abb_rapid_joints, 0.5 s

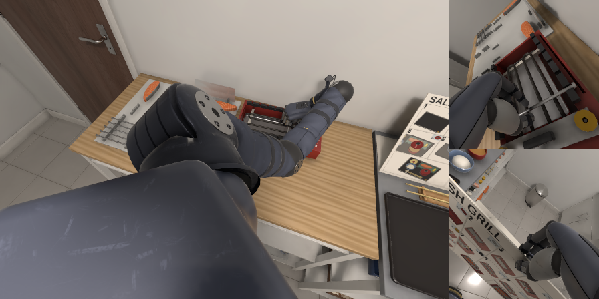R joints -4 124 7 125 93 -68 85, 417 -375 384, -16 14 -98, 73 -65 -21, 0, tips 15 39 124, 21 53 125, 3 50 126, -13 46 121, -27 50 109. L joints 40 7 31 59 -50 -111 108, 481 502 81, 0 1 -100, 85 -53 0, 5, tips 15 -33 124, 16 -61 126, 7 -43 71, -10 -41 64, -21 -40 58. Torso joints 846. Base. Head 73 56. Camera 72 67 695, 17 53 -83, 95 -30 0
T_ROB_R: MoveAbsJ [-4.4,124.1,6.9,125.3,93.3,-68.2,85.0], vmax, fine, tool0;
T_ROB_R: g_MoveTo 0.0;
T_ROB_R: Set_thumb [14.6,38.5,124.5];
T_ROB_R: Set_index [21.2,53.3,124.8];
T_ROB_R: Set_middle [3.3,49.7,126.4];
T_ROB_R: Set_ring [-12.8,46.1,121.3];
T_ROB_R: Set_little [-27.5,49.6,108.7];
T_ROB_L: MoveAbsJ [40.1,7.5,31.4,58.7,-50.0,-111.4,108.2], vmax, fine, tool0;
T_ROB_L: g_MoveTo 4.6;
T_ROB_L: Set_thumb [15.1,-32.6,124.3];
T_ROB_L: Set_index [15.9,-61.2,125.8];
T_ROB_L: Set_middle [6.5,-43.3,71.2];
T_ROB_L: Set_ring [-10.2,-40.7,64.3];
T_ROB_L: Set_little [-21.4,-39.7,58.1];
Set_torso [846.2];
Set_base [0.0,0.0,0.0];
Set_head [72.5,56.0];

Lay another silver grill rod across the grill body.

T_ROB_R: MoveAbsJ [-4.2,124.2,6.9,125.4,93.4,-68.3,84.9], vmax, fine, tool0;
T_ROB_R: Set_thumb [13.6,53.8,118.6];
T_ROB_R: Set_index [20.0,43.6,121.1];
T_ROB_R: Set_middle [4.1,46.0,124.4];
T_ROB_R: Set_ring [-12.0,43.5,119.9];
T_ROB_R: Set_little [-27.5,49.5,108.6];
T_ROB_L: MoveAbsJ [36.3,8.0,30.6,68.4,-50.0,-114.0,100.0], vmax, fine, tool0;
T_ROB_L: g_MoveTo 4.3;
T_ROB_L: Set_thumb [15.2,-32.6,124.3];
T_ROB_L: Set_index [15.1,-60.8,125.9];
T_ROB_L: Set_middle [6.6,-43.3,73.9];
T_ROB_L: Set_ring [-10.2,-40.7,66.0];
T_ROB_L: Set_little [-21.1,-39.2,59.3];
Set_base [0.0,0.2,0.0];
